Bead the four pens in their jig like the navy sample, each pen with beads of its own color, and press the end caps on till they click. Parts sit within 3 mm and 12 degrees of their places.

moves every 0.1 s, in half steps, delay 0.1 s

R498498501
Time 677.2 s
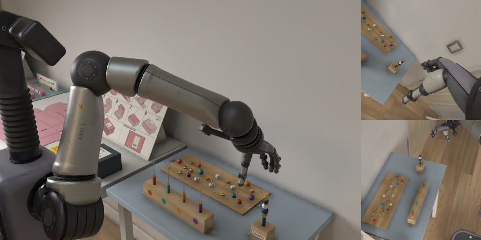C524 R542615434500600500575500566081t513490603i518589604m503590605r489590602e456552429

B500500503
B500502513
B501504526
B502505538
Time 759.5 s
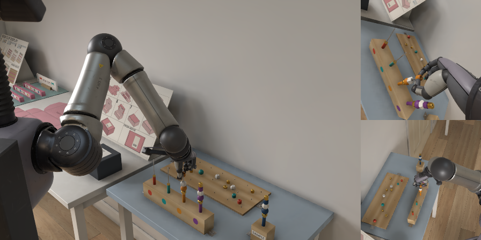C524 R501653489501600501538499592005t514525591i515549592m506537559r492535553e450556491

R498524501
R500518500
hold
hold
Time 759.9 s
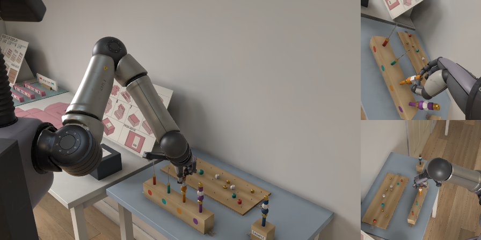C524 R501656490501600501538499592005t514525591i515549592m506537559r492535553e452558492

hold
R497500499
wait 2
R498500501t500501500i500499500
R498502501t499500500i500499500
Rt500498500i500502500
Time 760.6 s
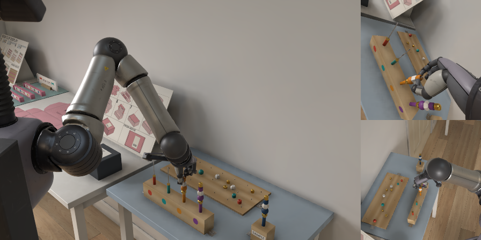C524 R501657490501600501538499592005t514525591i515549592m506537559r492535553e452558492

R497496499t500497500i500503500
R497478499t500495500i499504499
R498456505t500492501i499510500m500500501r500500501
R499434530t500496500i499508500m500500502r500499502
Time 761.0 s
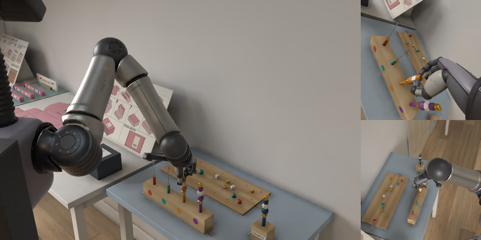C524 R501655490501600501538499592011t514521591i515552592m506537559r492535553e451557491

R499422559t500499500i499506500
R501446594m500500502e429486498
R502484618r500500501e448514517
R504524631498500501500e475540535
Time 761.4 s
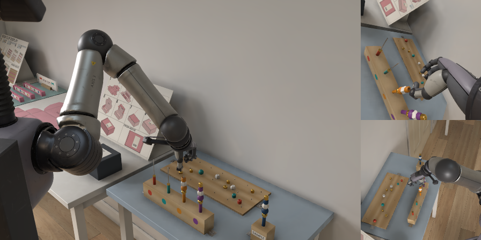C524 R501645499501600501538499592017t514518591i514560592m506536562r492534555e440553490

R505552634
R505568630
R505576625
R506584618
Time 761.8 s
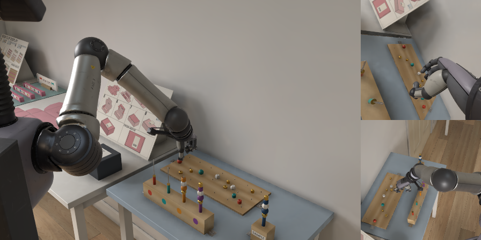C524 R502653521500600500538500593017t514519591i514560592m506537562r492534555e441562497

R509588614
R513594610e535590538
R517596604e540596534
R520586584e538590526
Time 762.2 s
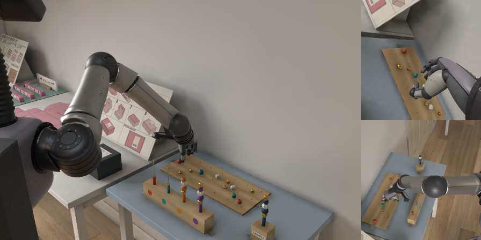C524 R504668540500600500538500593017t514519591i514560592m506537562r492534555e446576503

R520570562
R517548538
R513530520
R507516510
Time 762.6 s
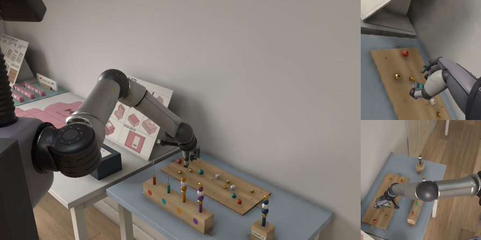C524 R507679550500600500538500592017t514519591i514560592m506537562r492534555e451586505

hold
hold
hold
hold
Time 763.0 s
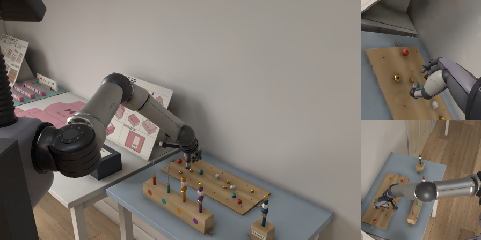C524 R508681551500600500538500592017t514519591i514560592m506537562r492534555e452587505

hold
hold
R497496499
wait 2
R498522496t501505500i501495500
R499544498
R499548498i501495500
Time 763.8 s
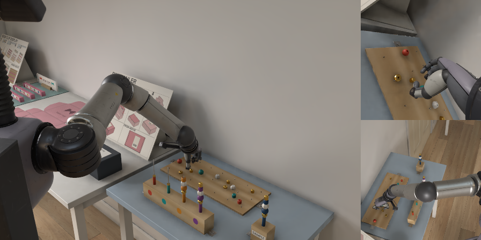C524 R508683551500600500538500592012t515522591i514557592m506537562r492534555e452589505

R499534498i501495500
Rt500502500i501495500
Ri500495500
Rt500503500i500495500
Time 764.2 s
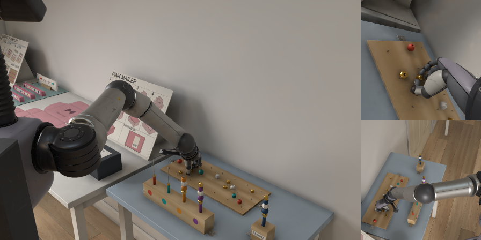C524 R508688551500600500538500592007t515525591i515551592m506537562r492534555e453593506

Rt500503500i500495500
Rt500504500i501495500
Rt500500499i501498499
Ri500499498m500500499r500500499
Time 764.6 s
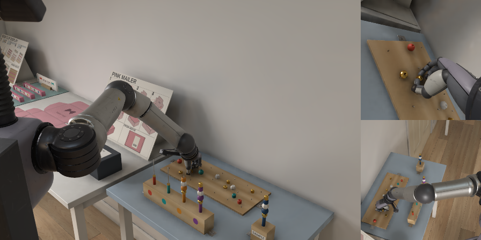C524 R508688551500600500538500592003t515526592i516547593m506537562r492534555e453593506

R497496499t500500498m500500498r500500498
R497488499t500503499i500498499
R498474496m500500498r500500498
R496456488
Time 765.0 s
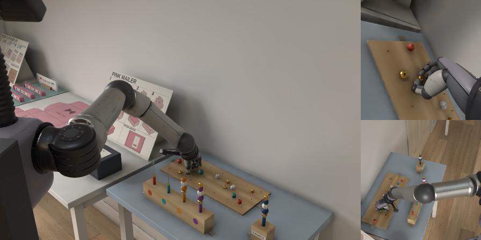C524 R508687551500600500538500592003t515526591i515547592m506537560r492534553e453592506

R495438473
R491424442
R488416414e466422486
R485416391e464422482
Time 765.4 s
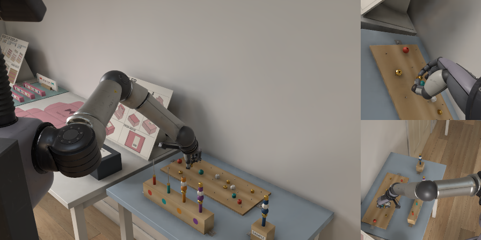C524 R507676543500600500538499592003t515526591i515547592m506537559r492534553e450581504

R482418381
R482422377
R481424375498500501500
R482428372
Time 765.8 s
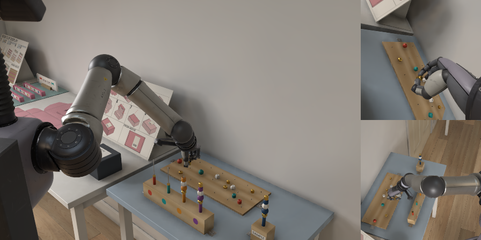C524 R505663524501600501538499592003t515526591i515547592m506537559r492534552e445569500

R481430370e489438465
R480434369e494442465
R481438370e499448462
R482448386e505456466
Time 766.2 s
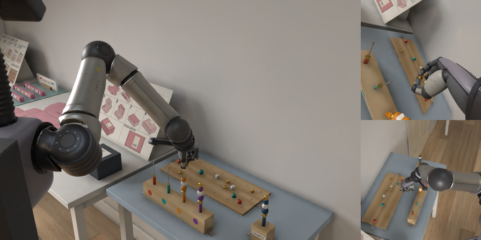C524 R503652503501600500538500592003t515526591i515547592m506537559r492534552e443559494

R486460406
R489476434
R492488457
R495496478
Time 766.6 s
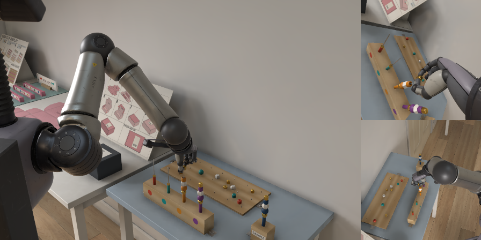C524 R501648491500600500538500593003t515526591i515547592m506537559r492534552e445555491

hold
hold
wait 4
R497498499
R497500499
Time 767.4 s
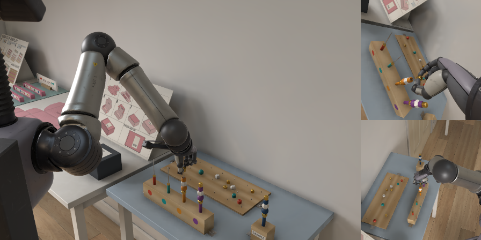C524 R501648489500600500538500592003t515526591i515547592m506537559r492534552e446554490

R496510500
R495522503
R495524503
R497518504
R498512501
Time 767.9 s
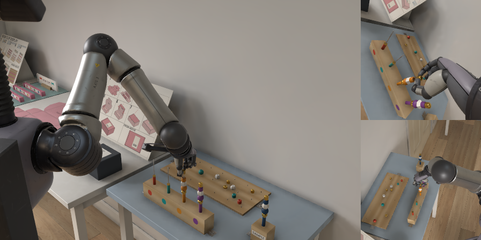C524 R501651489500600500538500592003t515526591i515547592m506537559r492534552e447556492

R497508499
R497506499
R497506499
hold
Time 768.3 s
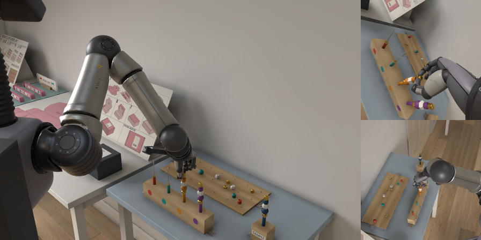C524 R500652490500600500538500592003t515526591i515547592m506537559r492534552e448557492

hold
hold
hold
R497500499t500501500i500499500
